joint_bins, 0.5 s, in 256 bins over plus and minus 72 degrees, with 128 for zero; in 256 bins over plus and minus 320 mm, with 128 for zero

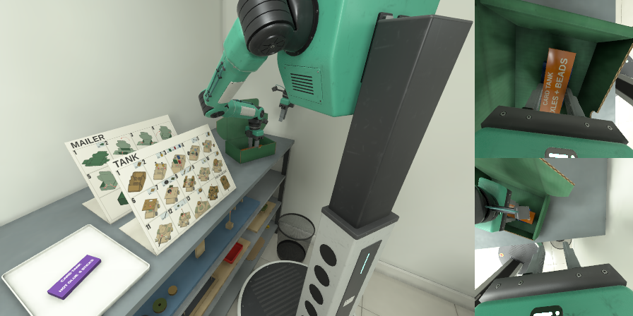R joints 93 41 -124 104 77 -51 30, 570 -216 199, 13 8 -99, 61 -80 1, 37. L joints 52 4 -86 62 55 -74 -21, 577 -40 37, 0 1 -100, -99 -13 0, 44. Torso joints 893. Base. Camera -410 548 547, 80 -40 -45, -43 -90 3

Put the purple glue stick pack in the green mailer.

128 128 128 128 128 128 128 86 130 129 127 131 130 126 130 139 128 128 128 128
